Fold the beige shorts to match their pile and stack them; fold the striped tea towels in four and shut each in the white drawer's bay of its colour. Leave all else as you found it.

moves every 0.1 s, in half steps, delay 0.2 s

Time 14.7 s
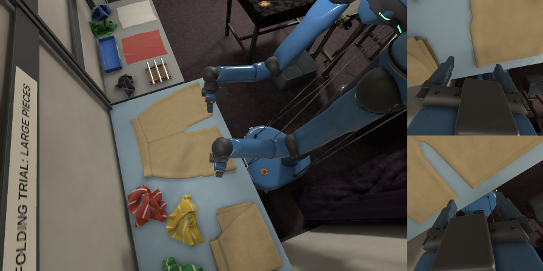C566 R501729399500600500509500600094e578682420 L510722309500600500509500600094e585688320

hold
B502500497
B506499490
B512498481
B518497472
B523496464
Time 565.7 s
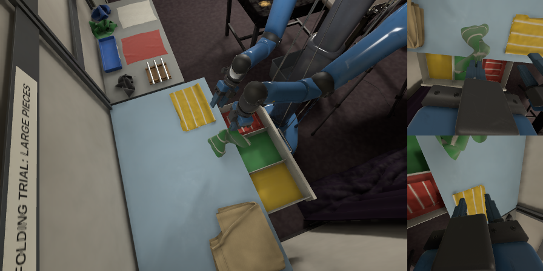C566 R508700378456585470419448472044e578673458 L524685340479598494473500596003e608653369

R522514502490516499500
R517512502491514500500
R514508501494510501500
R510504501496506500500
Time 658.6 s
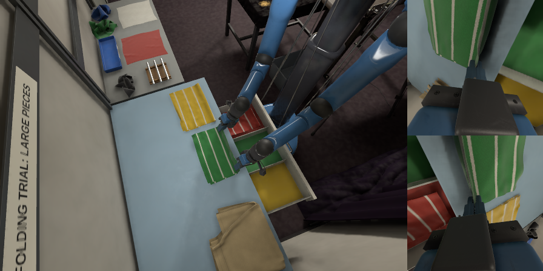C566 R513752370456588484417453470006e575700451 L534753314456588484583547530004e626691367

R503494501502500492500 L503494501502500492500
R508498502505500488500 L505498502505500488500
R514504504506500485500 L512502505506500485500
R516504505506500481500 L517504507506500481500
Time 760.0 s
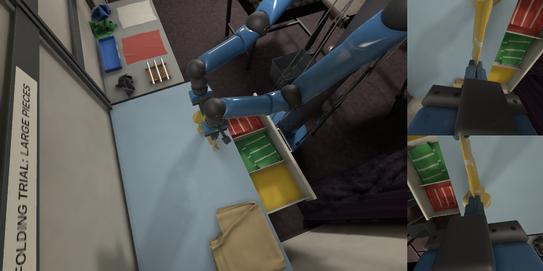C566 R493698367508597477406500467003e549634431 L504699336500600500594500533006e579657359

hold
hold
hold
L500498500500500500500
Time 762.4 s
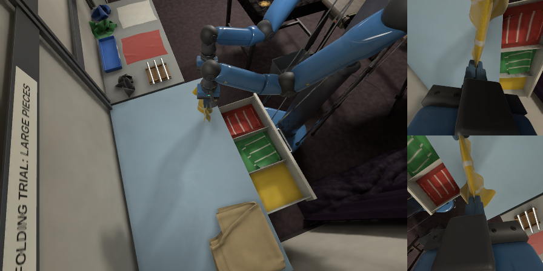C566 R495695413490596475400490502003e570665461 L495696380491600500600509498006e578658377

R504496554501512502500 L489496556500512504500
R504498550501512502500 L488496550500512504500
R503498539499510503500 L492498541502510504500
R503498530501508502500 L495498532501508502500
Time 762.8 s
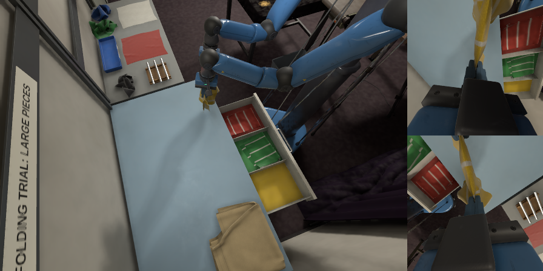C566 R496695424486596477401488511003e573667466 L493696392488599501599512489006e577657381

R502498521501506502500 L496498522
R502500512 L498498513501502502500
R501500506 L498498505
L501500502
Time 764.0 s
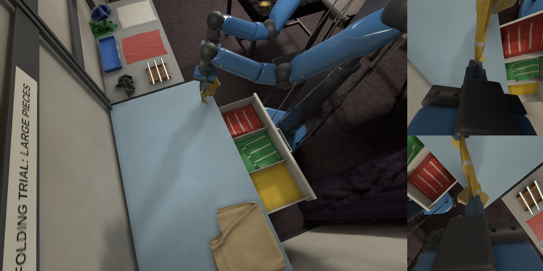C566 R497696432483596478402486518003e577670469 L491697400486599502597514483006e576657384

R500550500e503542501 L500550500e502542499
R500540500e500540500 L500542500e500540500
R500536500e500540500 L502536499e500538500
R500536500e500540500 L502536499e500538500
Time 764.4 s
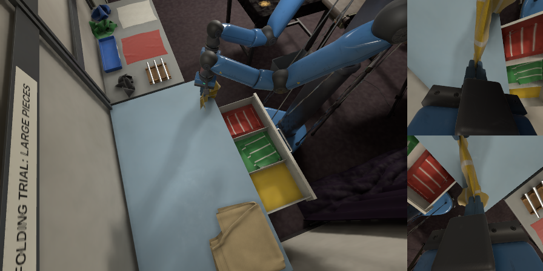C566 R497706432483596478402487518003e577679469 L491707400486599502598514483006e576666384

R502538499e500540500 L500538500e500538500
R500538500e500540500 L500538500e498538501
R500540500e500540500 L500538500e498538501
R500538500e500540500 L500538500e498538501
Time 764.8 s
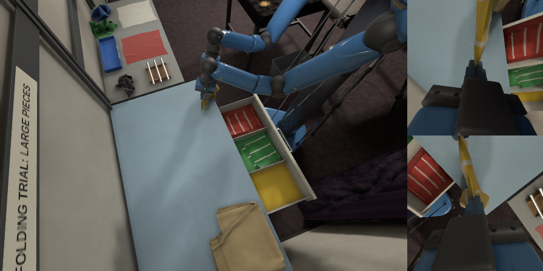C566 R497716432483596478402487518003e577690469 L491717400486599502597514483006e576677384

R501530502e497538499 L500532500e498538501
R501518502e495532498 L500520500e496532502
hold
hold
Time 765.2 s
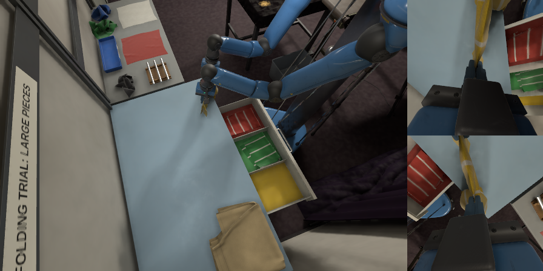C566 R497723432483596478402487518003e577696469 L491724400486599502597514483006e576684384

R502500499
hold
L502500499
hold
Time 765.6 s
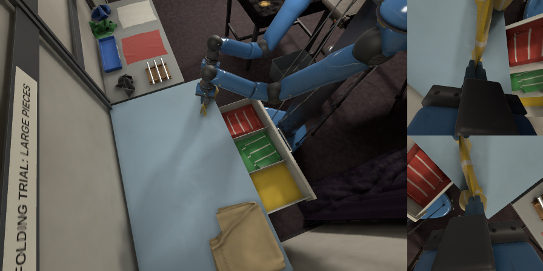C566 R497724432483596478402487518003e577698469 L491725400486599503597514483006e575686384

hold
hold
hold
hold
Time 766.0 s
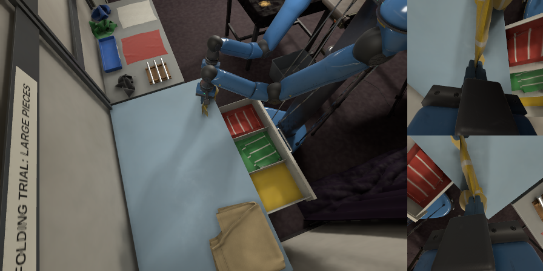C566 R497724432483596478402487518003e577698469 L491725400486599502597514483006e576686384

hold
hold
hold
hold
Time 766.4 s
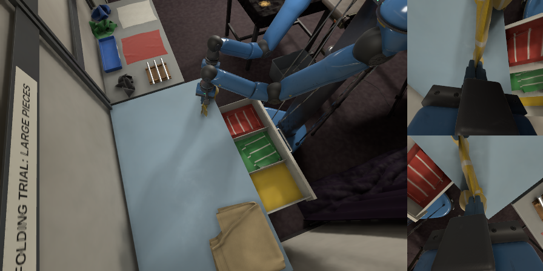C566 R497724432483596478402487518003e577698469 L491725400486599502597514483006e576686384

hold
hold
hold
hold
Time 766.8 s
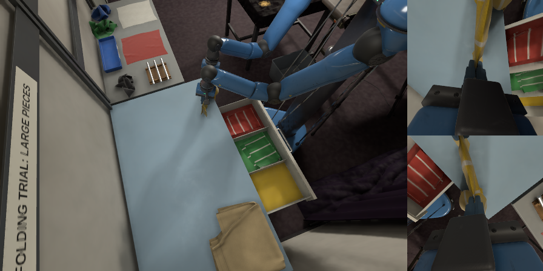C566 R497724432483596478402487518003e577698469 L491725400486599503597514483006e576686384

hold
hold
hold
hold
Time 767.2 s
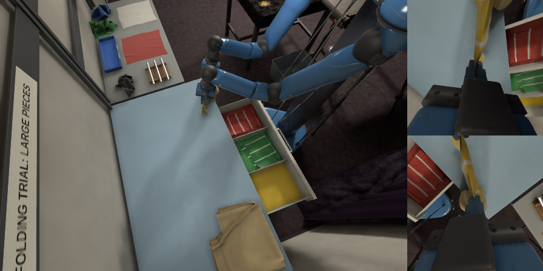C566 R497724432483596478402487518003e577698469 L491725400486599503597514482006e576686384

hold
hold
hold
hold
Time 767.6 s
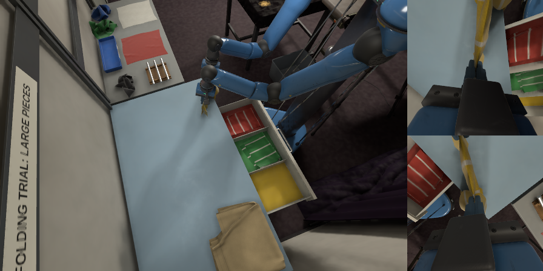C566 R497724432483596478402487518003e577698469 L491725400487599502597514482006e576686384

hold
hold
hold
hold
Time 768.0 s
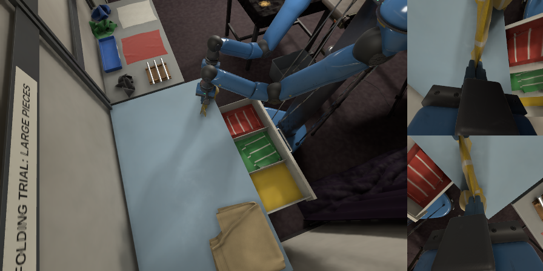C566 R497724432483596478402487518003e577698469 L491725400486599502597514483006e576686384

hold
hold
hold
hold
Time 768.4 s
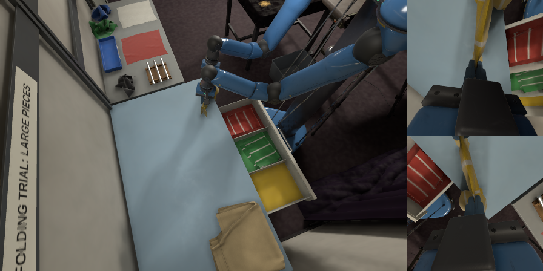C566 R497724432483596478402487518003e577698469 L491725400486599502597514482006e576686384

hold
hold
hold
hold
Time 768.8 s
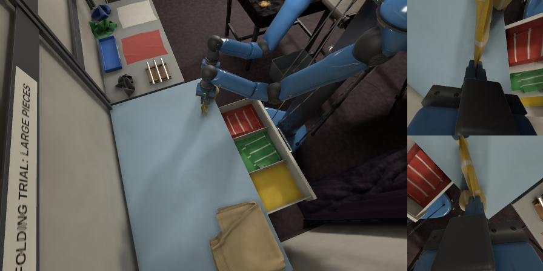C566 R497724432483596478402487518003e577698469 L491725400487599502597513482006e575686384

hold
hold
hold
R499500494 L499500494499502498500
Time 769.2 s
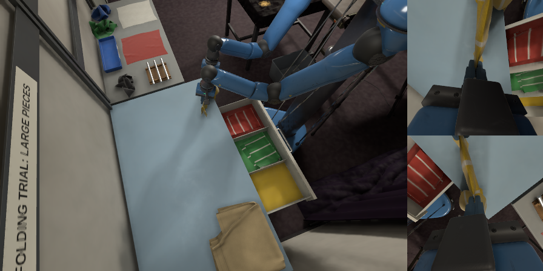C566 R497724432483596478402487518003e577698469 L491725400486599502597514483006e576686384

R497500486 L499500485
R496502475501500497500 L496502475498500496500
R494504464499502494500 L493504465500498496500
R494508460499502494500 L492506459500500496500
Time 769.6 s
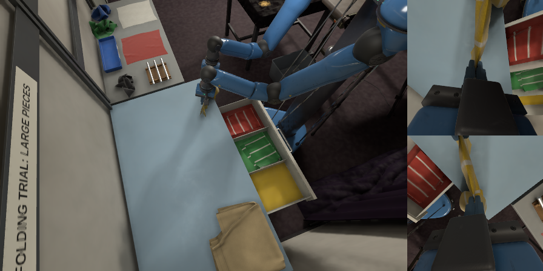C566 R496724431483596478402487518003e576698468 L491725399487599502597513482006e575685384

R492508456500500496500 L492510456499500494500
R493510458500500496500 L493510458
R494510460497500495500 L493510458497500495500
R494512460497500495500 L492512461497502495500
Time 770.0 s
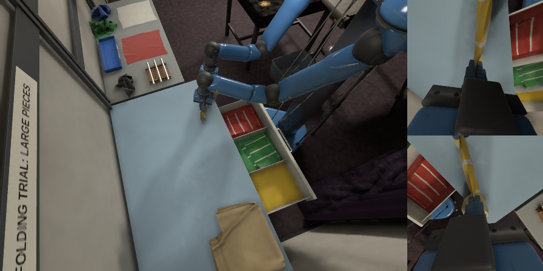C566 R495726421487597478402491518003e571695463 L489727389491600502598509482006e572684379

R492514461498500496500 L492514461497500495500
R492518461500500496500 L492516461
R492518461 L492518461498500496500
R495522462498500496500 L495524462500500496500
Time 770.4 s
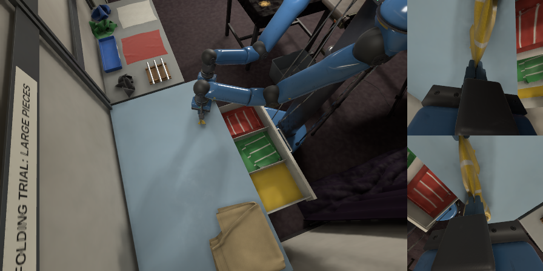C566 R494729413491597477402495518003e568693460 L488730381495600500598505481006e570682377

R494524464498500496500 L495524462
R494524467498500496500 L495524466499500498500
R495522471 L495522471498500496500
R498518479499500498500 L495518478
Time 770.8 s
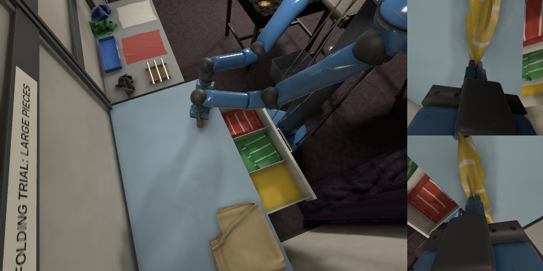C566 R492735404494597476402499518003e564690455 L486735371498600500598502482006e567679372

R497510486 L497512486
R499504494 L499504494500500500500
hold
hold
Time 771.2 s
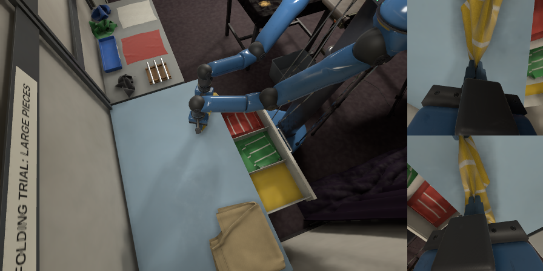C566 R491738399495597476402500518003e563688453 L485739367500600499598500481006e566678371

hold
hold
hold
hold
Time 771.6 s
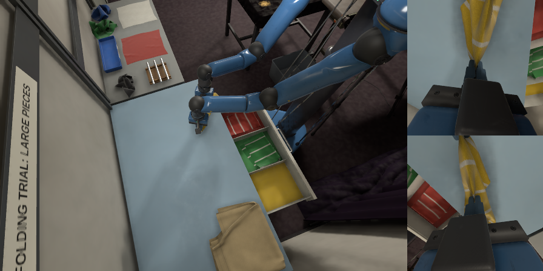C566 R491738399495597476402500518003e563688453 L486739367500600499598500481006e565678371

hold
hold
hold
hold
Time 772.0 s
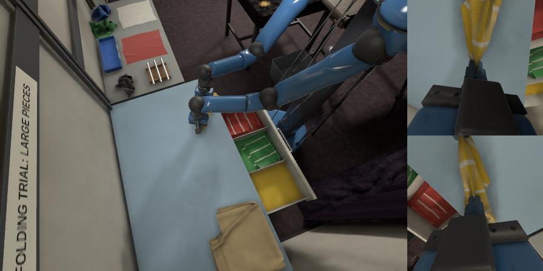C566 R491738399495597476402500518003e563688453 L486739367500600499598500481006e565678371

hold
hold
hold
hold
hold
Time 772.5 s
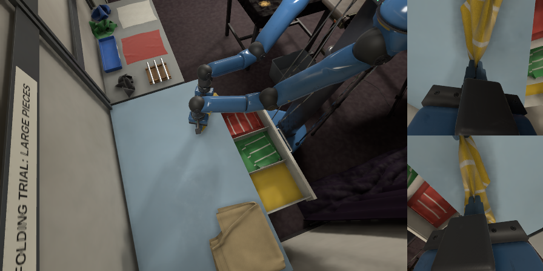C566 R491738399495597476402500518003e563688453 L486739367500600499598500481006e566678371

hold
hold
hold
L502500499
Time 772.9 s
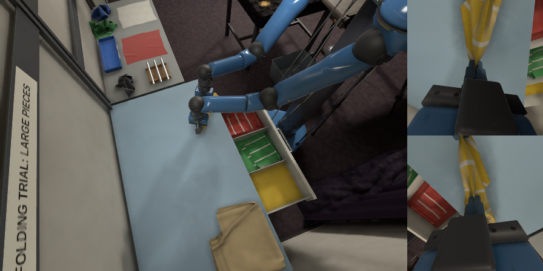C566 R491738399495597476402500518003e563688453 L486739367500600499598500481006e565678371

hold
hold
hold
hold
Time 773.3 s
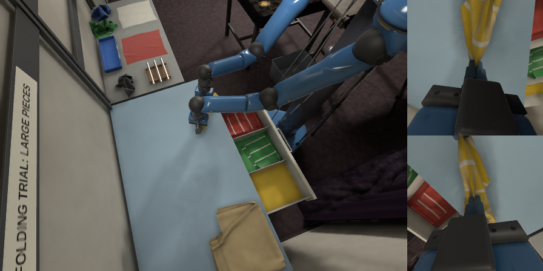C566 R491738399495597476402500518003e563688453 L486739367500600499598500481006e566678371

hold
hold
hold
hold
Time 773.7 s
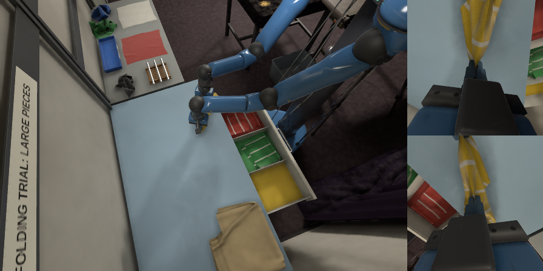C566 R491738399495597476402500518003e563688453 L486739367500600499598500481006e566678371

hold
hold
hold
hold
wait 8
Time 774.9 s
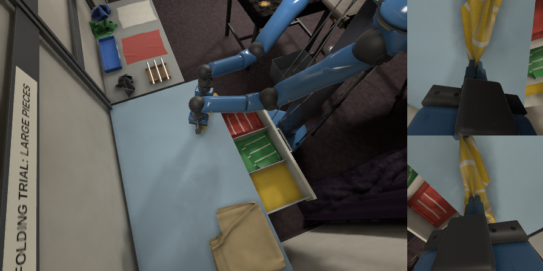C566 R491738399495597476402500518003e563688453 L486739367500600499598500481006e566678371

hold
hold
hold
hold
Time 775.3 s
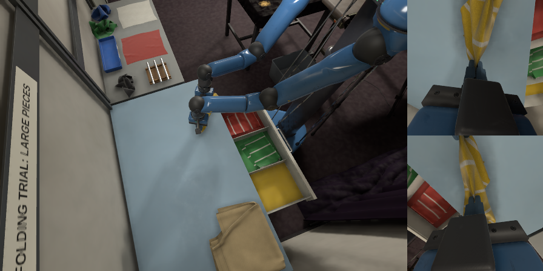C566 R491738399495597476402500518003e563688453 L486739367500600499598500481006e566678371

hold
hold
hold
hold
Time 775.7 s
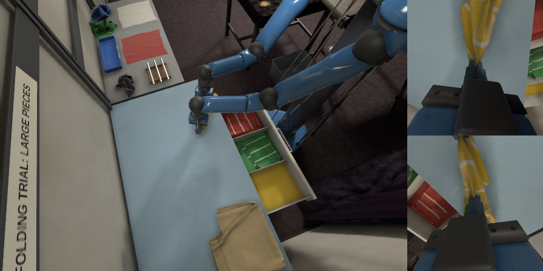C566 R491738399495597476402500518003e563688453 L486739367500600499598500481006e566678371

hold
hold
hold
hold
hold
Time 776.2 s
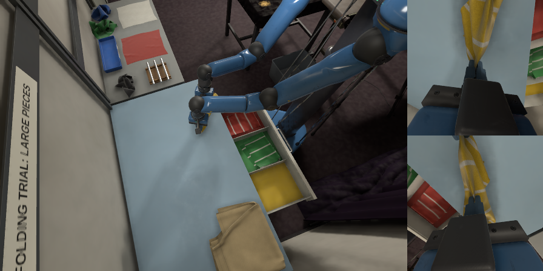C566 R491738399495597476402500518003e563688453 L486739367500600499598500481006e566678371

hold
hold
hold
hold
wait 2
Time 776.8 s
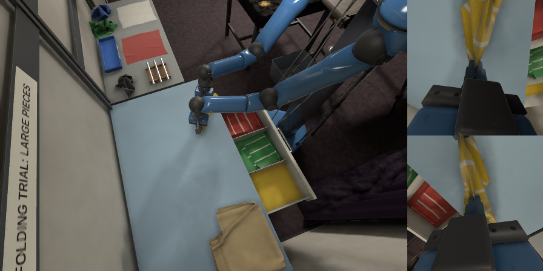C566 R491738399495597476402500518003e563688453 L486739367500600499598500482006e566678371

hold
hold
hold
hold
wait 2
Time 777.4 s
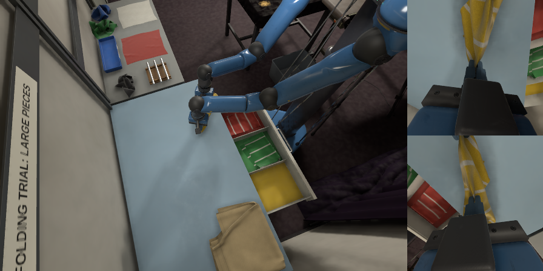C566 R491738399495597476402500518003e563688453 L486739367500600499598500481006e565678371

hold
hold
hold
hold
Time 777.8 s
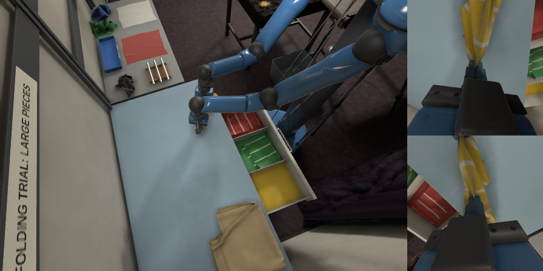C566 R491738399495597476402500518003e563688453 L486739367500600499598500481006e566678371

hold
hold
hold
hold
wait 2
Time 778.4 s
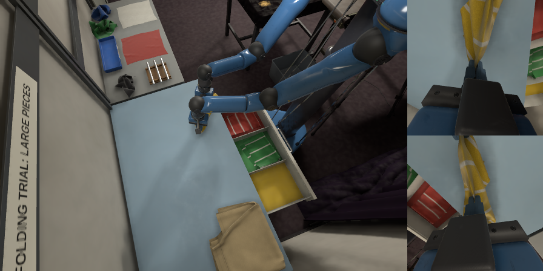C566 R491738399495597476402500518003e563688453 L486739367500600499598500481006e566678371

hold
hold
hold
hold
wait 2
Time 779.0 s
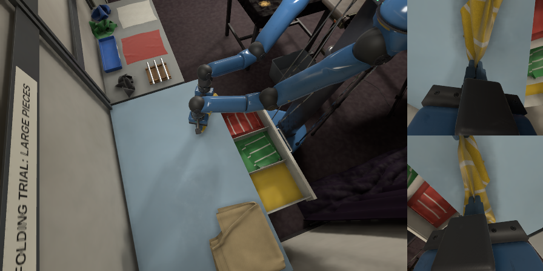C566 R491738399495597476402500518003e563688453 L486739367500600499598500481006e566678371

hold
hold
hold
hold
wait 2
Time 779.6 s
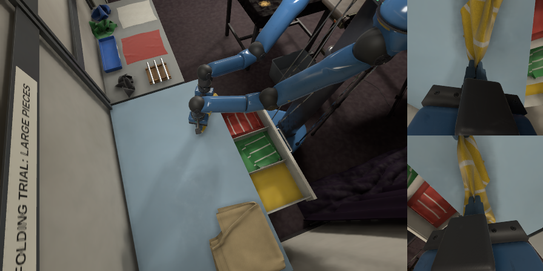C566 R491738399495597476402500518003e563688453 L486739367500600499598500481006e566678371

hold
hold
hold
hold
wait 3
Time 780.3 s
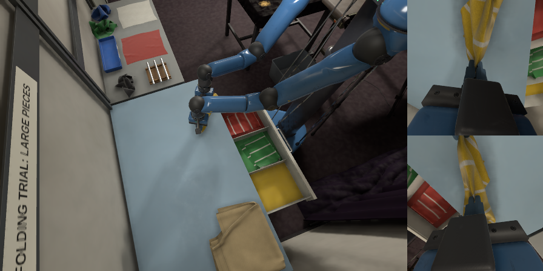C566 R491738399495597476402500518003e563688453 L486739367500600499598500481006e566678371

hold
hold
hold
hold
hold
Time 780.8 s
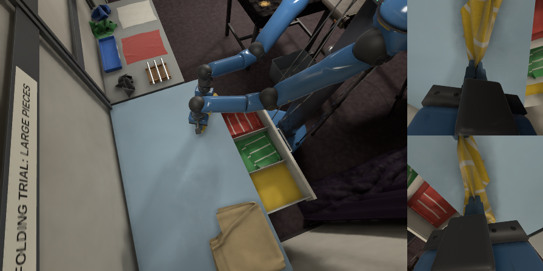C566 R491738399495597476402500518003e563688453 L486739367500600499598500481006e566678371

hold
hold
hold
hold
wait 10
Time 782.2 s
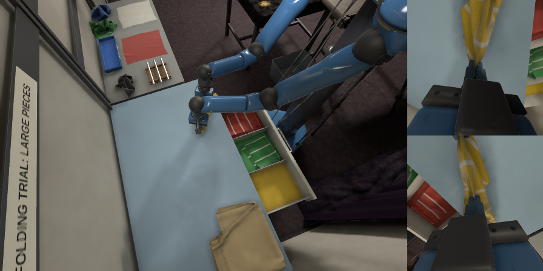C566 R491738399495597476402500518003e563688453 L486739367500600499598500481006e566678371

hold
hold
hold
hold
R500500500500500500522
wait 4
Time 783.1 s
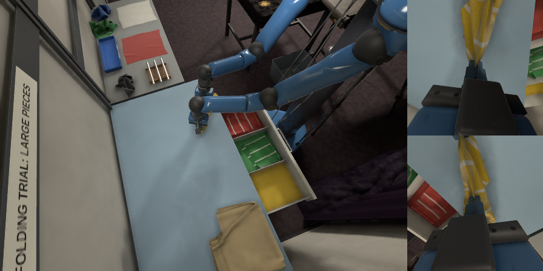C566 R491738399495597476402500518003e563688453 L486739367500600499598500481006e566678371

hold
R501498502500500500510
hold
R500496500500500500510
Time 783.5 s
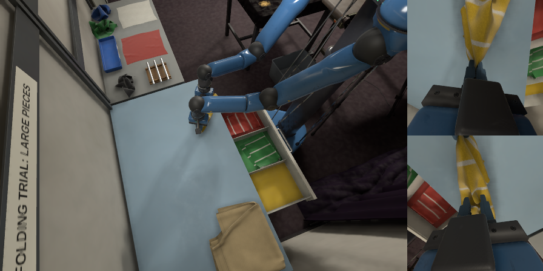C566 R491738399495597476402500518025e563688453 L486739367500600499598500481006e566678371

R500488500
R499484503
R500488504 L500500496
R500492504 L497502490501498502500
